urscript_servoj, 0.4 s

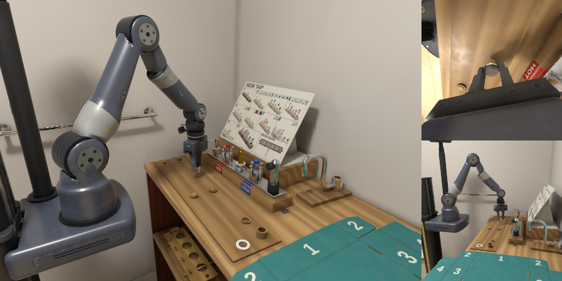R joints -18 40 96 0 45 74, 463 130 60, 0 -1 -100, 83 56 -1, 33. Torso joints 550. Base. Camera 51 -730 510, 46 82 -34, 87 -49 -1
servoj([-0.3153, 0.6898, 1.6746, -0.0087, 0.7799, 1.2995])
rq_move(179)
set_torso([0.550])
set_base([0.000, 0.000, 0.0000])

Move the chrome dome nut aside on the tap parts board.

servoj([-0.3231, 0.7383, 1.6619, -0.0014, 0.7380, 1.2995])
rq_move(188)
set_base([0.000, 0.000, 0.0002])
